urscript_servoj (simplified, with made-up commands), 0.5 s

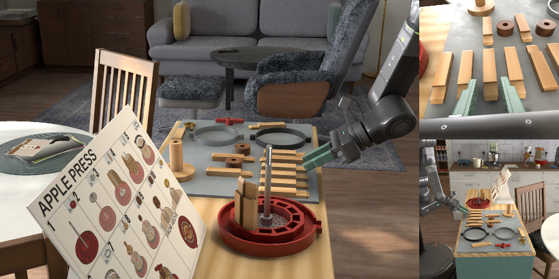R joints 26 47 109 108 46 -152, 529 -35 54, 74 40 -54, 48 -88 0, 33. Torso joints 506. Base. Camera 33 1027 561, 56 -75 -36, -80 -59 -1
servoj([0.4509, 0.8260, 1.8939, 1.8877, 0.8028, -2.6590])
rq_move(179)
set_torso([0.506])
set_base([0.000, 0.000, 0.0000])

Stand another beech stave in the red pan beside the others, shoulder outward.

servoj([0.4360, 0.9134, 1.8740, 1.9749, 0.8086, -2.7579])
